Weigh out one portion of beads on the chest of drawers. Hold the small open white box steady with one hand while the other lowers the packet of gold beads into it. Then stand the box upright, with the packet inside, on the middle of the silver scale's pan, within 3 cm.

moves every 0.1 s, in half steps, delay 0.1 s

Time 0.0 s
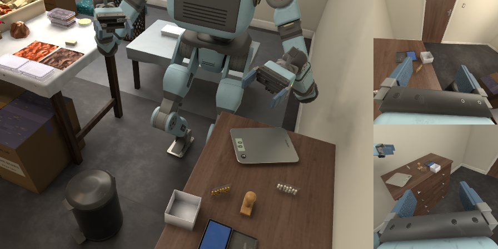C544 R446614476541522411411490456094e408681577 L556622412429518432430492571094e638682499

hold
L494504494502498498500
L486512484502496496500
L475524471504494494500
L463532459508492492500
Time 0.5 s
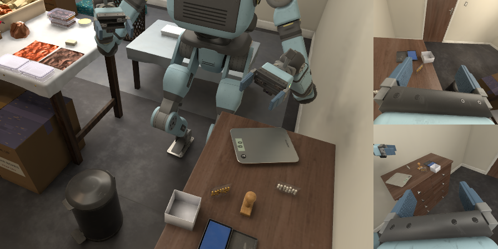C544 R446614476541522411411490456094e408681577 L554624410431520430428493569094e636682497

L453540449510488490500
L444548439512486488500
L442552436512486486500
L440552436514484486500
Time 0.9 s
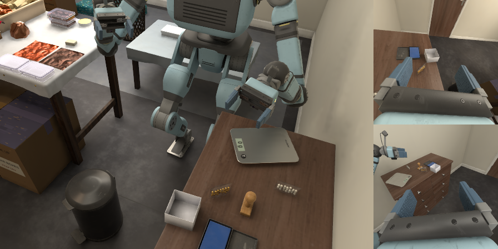C544 R446614476541522411411490456094e408681577 L543633397440531427422494562094e624682491

L440552438514484486500
L440552438514486488500
L438552438514486488500
L436552438516486488500e472452441
